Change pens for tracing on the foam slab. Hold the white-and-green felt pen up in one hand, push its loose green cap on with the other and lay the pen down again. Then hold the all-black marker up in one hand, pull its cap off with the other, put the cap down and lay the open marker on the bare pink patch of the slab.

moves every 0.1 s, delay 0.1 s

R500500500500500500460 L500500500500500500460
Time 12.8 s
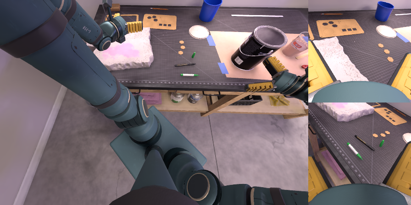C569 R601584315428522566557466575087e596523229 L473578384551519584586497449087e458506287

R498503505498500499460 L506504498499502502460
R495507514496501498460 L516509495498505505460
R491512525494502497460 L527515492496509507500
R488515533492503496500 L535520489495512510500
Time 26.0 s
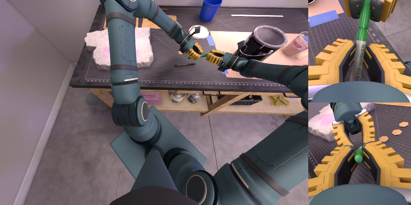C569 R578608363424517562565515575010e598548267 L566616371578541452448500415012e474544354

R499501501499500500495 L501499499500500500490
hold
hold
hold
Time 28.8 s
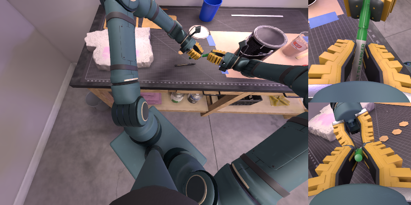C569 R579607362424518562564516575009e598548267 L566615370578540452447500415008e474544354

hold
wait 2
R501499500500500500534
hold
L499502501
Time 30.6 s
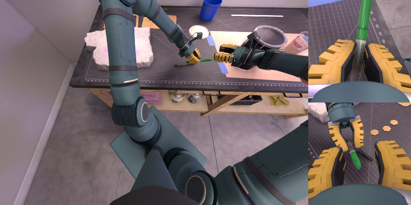C569 R585600359428538558559490580042e595539262 L565621366575557467462496408008e475538350

R501496501503496482500 L496514489504488514500
R501496501503496482500 L496513489504488514500
R501496501504496481500 L496514488504488514500
R500496501504496482500 L496514488504488514500
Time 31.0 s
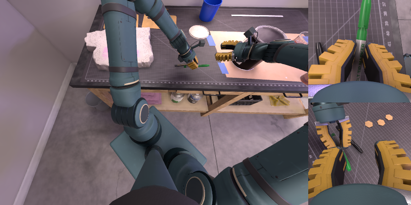C569 R585598359436552557549471582042e590534261 L563627361567572483480495402008e478531344

R500496501504496482500 L496515489503488514500
R500497502504496482500 L497516489503488514500
R500497501504496483500 L497518489504488514500
R499497501503496485500 L497520491503491511500
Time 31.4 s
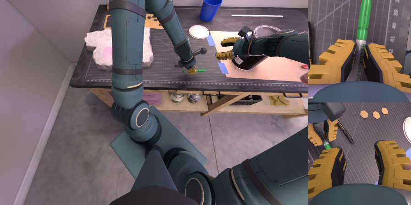C569 R585596360448564557535455582042e585530260 L562634357553585497498497400008e487526338

R500497501502497488500 L498520496502496505500
R500499502501499492500 L499516500
L499508501500500500500
L500503500
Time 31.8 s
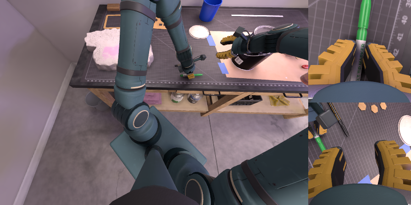C569 R585596360457570557524448582042e582527259 L561640355547588502504500400009e495526337

hold
hold
hold
R500499500501499496500 L500502500500500500528
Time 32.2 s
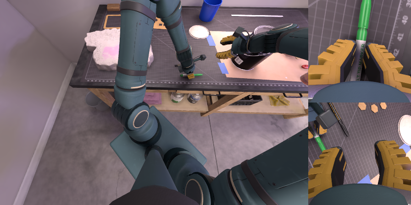C569 R585596360457570557524448582042e581527260 L561640355547588502504500400009e495527337

R500498501502498492500 L500500500
R499497501503497487500 L500490501
R500497501503496485500e486491499 L498480502499500501500
R500496501503496484500 L493476509499499506500e511480472
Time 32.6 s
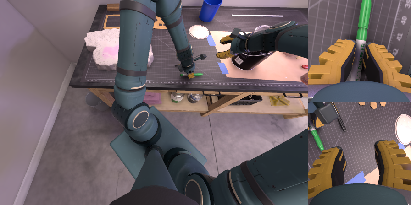C569 R585595360464573558514443581042e579525259 L561638355546589502505500400015e495525336

R500497501503497485500 L488480517499499511500e518483471
R501498502504497484500 L484488525499498515500e523491477
R501498502504496483500 L481496529499498517500e527499484
R500496502504496483500 L479502529499497518500
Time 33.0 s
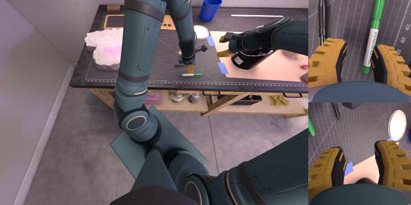C569 R585594361478577561496437578042e573522258 L555631363531595502507499400036e501519325

R500496502503496483500 L478505529499497518500
R500497501503496483500 L482512525499498515500
R499498501504497483500 L487522519499499511500
R500497502503497486500 L492525511500499507500
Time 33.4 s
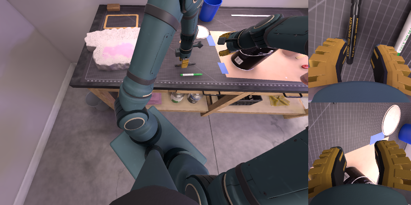C569 R585592362493577564476437574042e568519257 L547634374510600500510499401036e513522324

R499497501502498490500 L497523504
R500499500501499494500 L500514500
hold
hold
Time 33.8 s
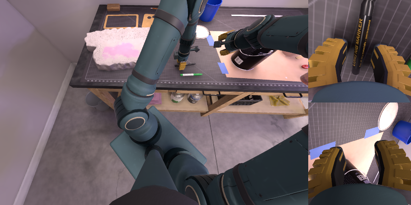C569 R585591362502575566466439571042e564517257 L546642376505600501511500401036e519528328

hold
R500500501
L499502500500500500490
L499502500500500500490
L499502500500500500490
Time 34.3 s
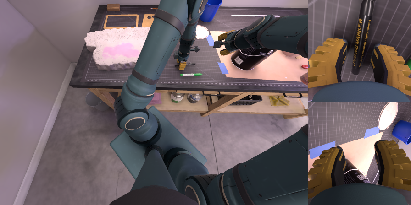C569 R585591362502575566466439571042e563517257 L546642376505600501511500401036e518528328

hold
L499502501500500500490
L499502501500500500490
L499502501500500500490
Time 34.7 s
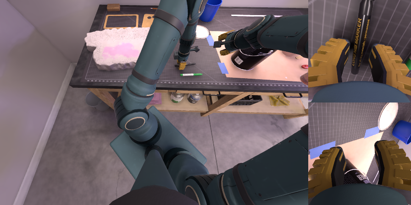C569 R585591362502575566466439571042e563517257 L546642376505600500511500401029e518528328

hold
L500502501500500500488
hold
hold
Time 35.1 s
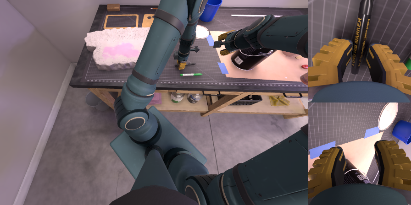C569 R585591362502575566466439571042e563517257 L546642376505600500511499401017e519528328

hold
L500500500
L500500500500500500497
hold
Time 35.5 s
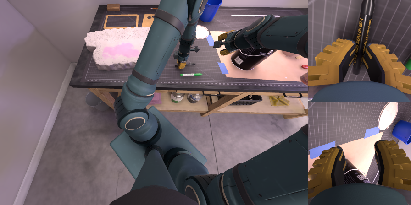C569 R585592362502575566466439571042e563517257 L546642376505600500511500401012e518528328

hold
hold
R493506501 L500491500500500499500
R486512503 L500482499500500497500
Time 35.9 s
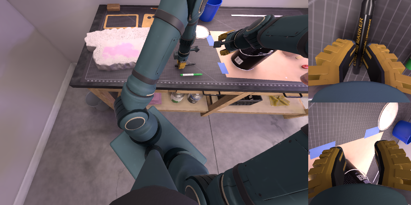C569 R585592362502575566466439571042e563517257 L546641376505600500511500401012e518527327

R479517504 L499475497500500492500
R476519505 L498474495500500487500
R473521506 L498477495500500484500
R473520506 L498482494500501484500
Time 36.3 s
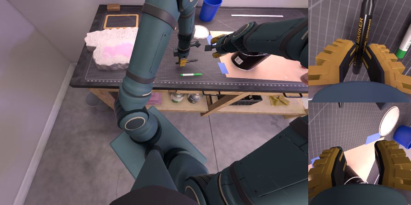C569 R577598364502575566466439571042e560518260 L545633375516599500511499401012e508522326

R475521505 L498485494499501484500
R476520505 L498486494499500485500
R480516504 L498489496500500489500
R486512503500499500500 L499492497500500492500
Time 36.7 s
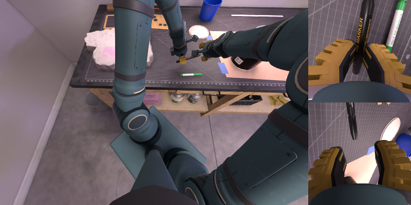C569 R567606366502575566466439571042e556521265 L545626372537593500510496401012e492518327

R494506501
L500499500
hold
L500500500
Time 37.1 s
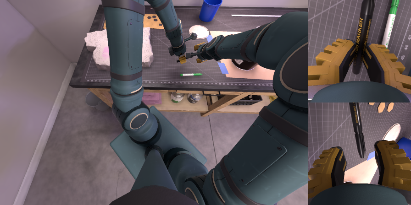C569 R563610367502575566465439571042e554522267 L544624372544590500510495401012e487517327

R500501502
R500508508500499500500
R500515515
R501517517500499500500
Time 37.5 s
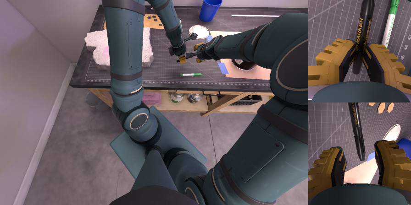C569 R563612369501575566465439571042e555523269 L545624372544590500510495401012e488517327

R501514514500499500500
R500508507
hold
hold
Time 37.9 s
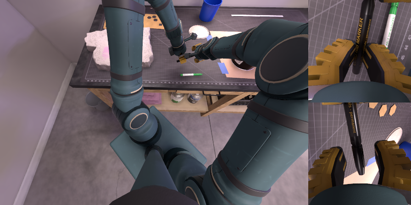C569 R563617373500575566464439570042e556528274 L545624371544590500510495401012e488517327

hold
R501500500500500500460 L500500500500500500495
R501500500500500500460 L500500500500500500495
R500500500500500500460 L500500500500500500495
hold
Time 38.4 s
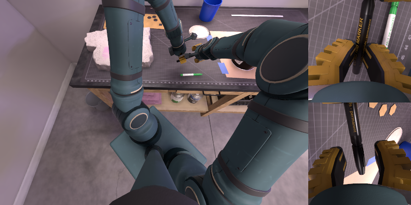C569 R563617373500575566464439570042e556528274 L545624371544590500510495401011e488517327

R500500500500500500461
hold
R500500500
hold
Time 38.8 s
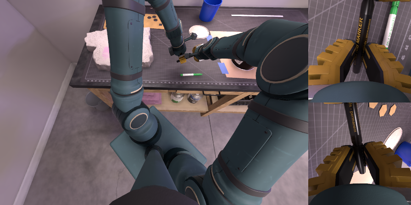C569 R563616373500575566464439570011e556528274 L544624372544590500510495401011e488517327

R502499501
R505498501
R509496502
R511495502
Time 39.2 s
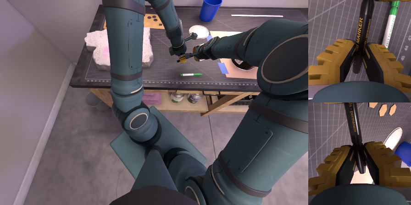C569 R564616373500576565464439570011e557528274 L545623372544590500510495401011e488517327

R514493503
R517491503
R522489504
R528486504 L495503499500500501490
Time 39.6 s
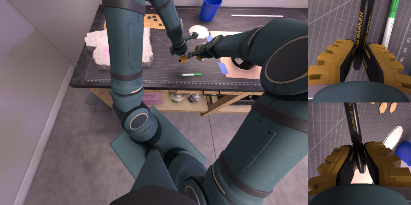C569 R567615374500576565463439570011e558528274 L546623372545590500510495401009e488517327

R527487504500501500500 L497502499
R521489504
R514493503
hold
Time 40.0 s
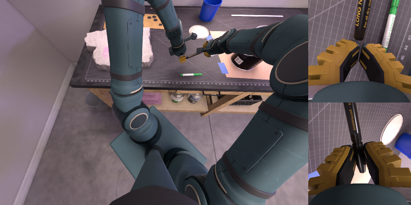C569 R577610375500576565464439571010e562529273 L544624371544590500510495401000e487517327

hold
L500500500
R500500500
hold
R500500500 L500500500500500500532
hold
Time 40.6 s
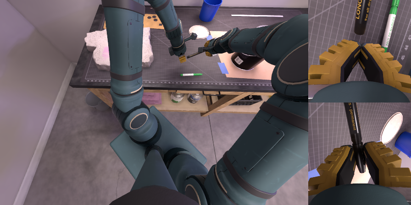C569 R578610376501576565464439571010e563529273 L544624371544590500510495401000e487517327

hold
hold
hold
hold
hold
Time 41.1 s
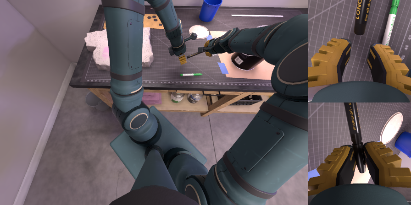C569 R578610376501576565464439571010e563529273 L544624371544590500510495401033e487517327

hold
L506498501
L515495503500500499500
L523493504500500498500
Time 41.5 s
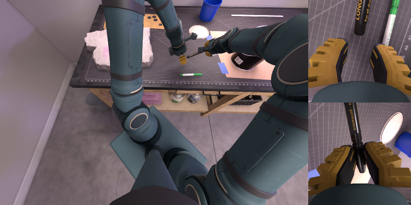C569 R578610376501576565464439571010e563529273 L545623372544590500510495401034e488517327

L528492505500500498500
L526492505500500498500
L524492504500500498500
L516494503
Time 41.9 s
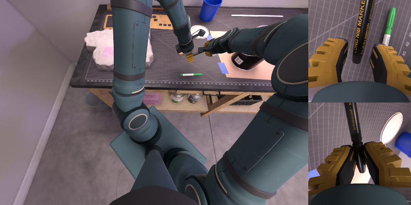C569 R578610376501576565464439571010e563529273 L556620374546589500510495401034e493518327

L508497501501500499500
hold
hold
hold
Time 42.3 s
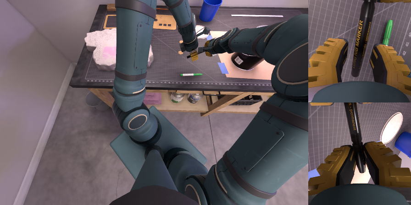C569 R578610376501576565464439571010e563529273 L560619374547588501510496401034e495519327

L500500500500500500466
hold
hold
hold
hold
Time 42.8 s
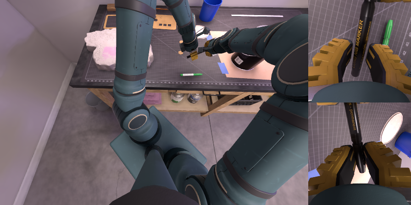C569 R578610376501576565464439571010e563529273 L560619374547588501510496401013e495519327

L500501500
R501498500
R504497500
R507495501
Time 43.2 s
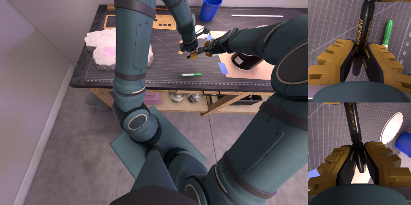C569 R578610376501576565463440571010e563529273 L560618374548588501510496401010e495519327

R509494501
R511493501
R512492501
R514491501
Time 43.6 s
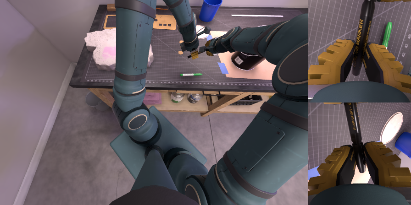C569 R579609376500576565463440571010e564529273 L561618374548588501510496401010e495519327

R512492501
R505498500
R502499500
R501500500
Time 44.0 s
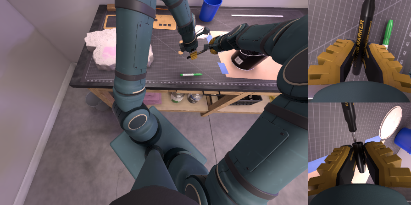C569 R584606376500576565464439571010e566529272 L560619374547588501510496401010e495519327

hold
hold
R507497501 L488505499
R513495502499501500500 L474510499
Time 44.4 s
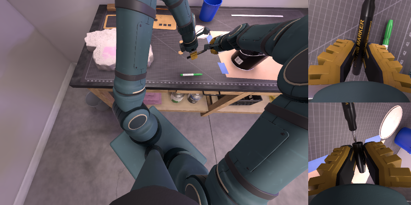C569 R584606376500576565464439571010e566529272 L560619374547588501510496401010e495519327

R509500502496503502500 L460507503
R501507502493505505500 L451501508499500501500
R495512502491506506500 L446497511
R492516501490507507500 L445496512500500502500
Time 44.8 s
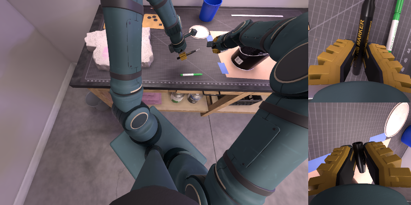C569 R587607377500580560470443576010e565531274 L542621376547588501510495401010e486518328

R491517501490507507500 L447496512500500502500
R491516501490506506500 L447496512500500502500
R491516501490507506500 L446496512500500503500
R491517501490507507500 L445497512500500503500
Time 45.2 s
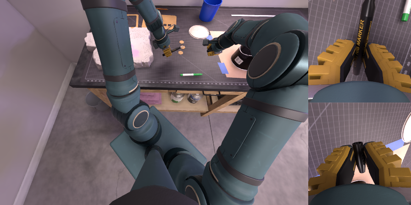C569 R583614377497588548483453586010e560536280 L519619381545589501510496401010e476516325

R490516502490507507500 L446497511500500504500
R491517502490507507500 L445498511500500506500
R491516501490507507500 L446499511499500507500
R491517501490507507500 L445500511499500507500
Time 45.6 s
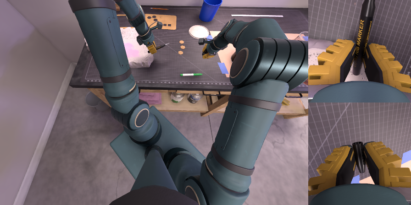C569 R579621378492593535496465594010e557542286 L496618385539592501510497401010e469516324

R492516501490506507500 L446501511500500508500
R491517501490506507500 L446501510500500509500
R491517501490507507500 L445501510500500510500
R490516502490507506500 L446502510500500510500
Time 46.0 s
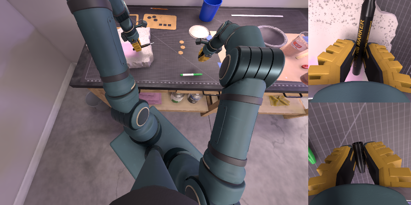C569 R576628378486597522508479597010e557551292 L474618390528596500511497401010e466517325

R491517502490507507500 L445502511500499511500
R491518501491507507500 L445503510500500511500
R492519501492506506500 L449504510500500511500
R493519501493505505500 L452506509500500510500
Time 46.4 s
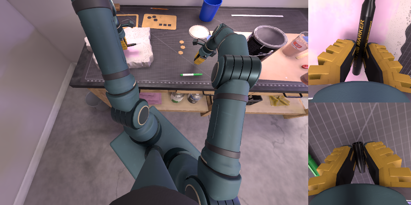C569 R572635379478597510520494598010e557562296 L450619394513599500511499401010e465519329

R497517501 L466512506500500507500
R499514500 L481516503501500504500
R500507499500500500500 L493511501
hold
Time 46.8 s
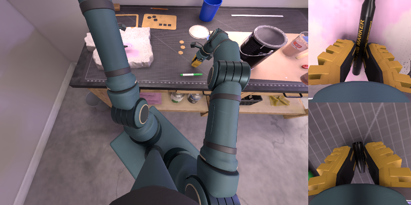C569 R570641379475597506523500597010e558569299 L438625396505600501511500401010e465524335

hold
hold
hold
R501501500500500500528
hold
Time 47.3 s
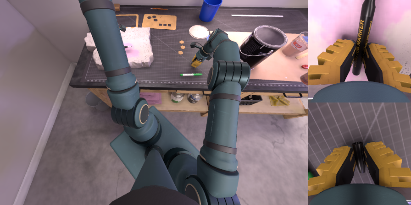C569 R570641379475597506523500597011e558569299 L438625396505600501511500401010e465524335

hold
hold
R500501500
hold
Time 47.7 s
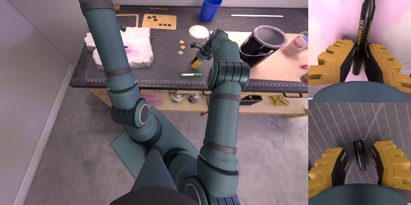C569 R570641379475597506523500597035e559570299 L438625396505600501511500401010e465524335

R500499500 L500501501
R500489499 L500505501
R500477499501500500500 L500509500
R499467494506500499500 L500512500
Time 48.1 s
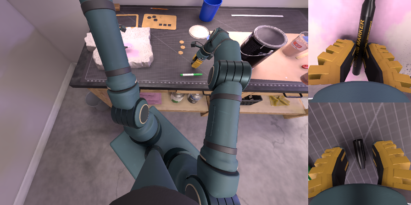C569 R570638379475597506523500597036e558569299 L438626396505600501511500401010e465525336

R497466489510500498500 L500511500
R497476490509500498500 L500507500
hold
hold
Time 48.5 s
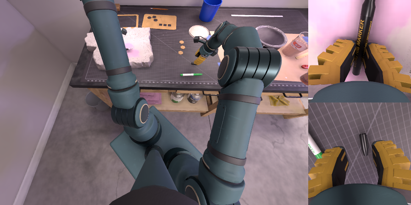C569 R570627376477596517523488597036e556552293 L438629397505600501512500401010e465527338

hold
hold
hold
R499491493507500499500 L500501500500500500528
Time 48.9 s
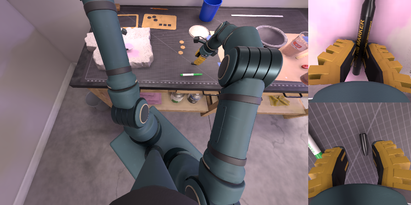C569 R570628376477596517523489597036e556552292 L438629396505600501511500401010e465527338

R498482485514500498500 L500499500
R496476480517500497500 L500488499
R496479481516500497500 L500476498501500500500
R497484485512500497500 L502467494506500502500
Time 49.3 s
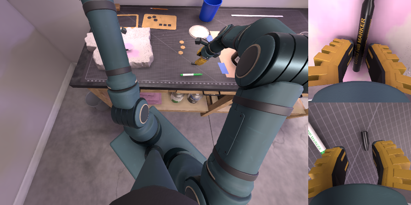C569 R569621370480592535522470593036e556538283 L438626396505600501511500401030e465526337

R499488489509500498500 L505465488511500504500
R499494494e500491491 L506468483515500505500
R500498498 L506474481516500506500
L506479482516500506500
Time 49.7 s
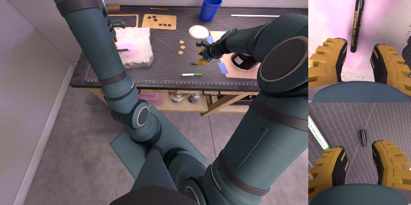C569 R568616366482588545522459589036e558529275 L440613391499598517511518402036e461515321

L506481484515500505500
L505484486513500504500
L504488490509500503500
L502494496504500502500
